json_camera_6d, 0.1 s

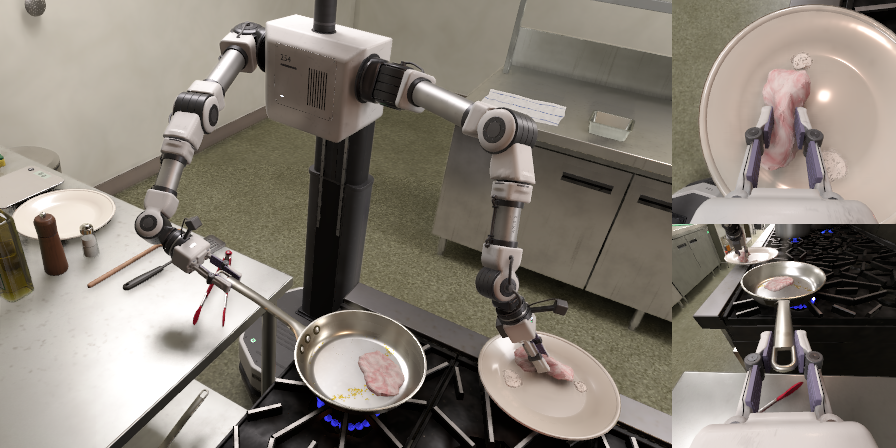R -236 125 1210, 83 54 -16, -45 47 -76, 26. L 450 297 1192, 53 80 28, -32 50 -81, 26. Camera 917, 8 -83 -55
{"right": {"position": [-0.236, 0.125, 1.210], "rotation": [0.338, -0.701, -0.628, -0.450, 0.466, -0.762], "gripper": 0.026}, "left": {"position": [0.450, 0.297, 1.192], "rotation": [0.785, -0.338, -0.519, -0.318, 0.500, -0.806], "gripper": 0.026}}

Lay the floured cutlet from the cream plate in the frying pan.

{"right": {"position": [-0.236, 0.125, 1.209], "rotation": [0.338, -0.700, -0.629, -0.450, 0.466, -0.762], "gripper": 0.016}, "left": {"position": [0.453, 0.281, 1.181], "rotation": [0.786, -0.338, -0.518, -0.317, 0.499, -0.807], "gripper": 0.025}}
